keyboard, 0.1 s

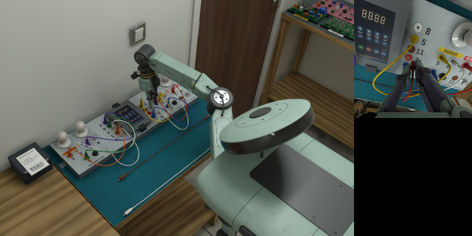R -58 1163 1273, 12 99 -7, 46 0 89, 11. Base. Camera 2112, 3 70 71, 100 -5 0

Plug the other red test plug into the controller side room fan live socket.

> a3 s3 e2 x9
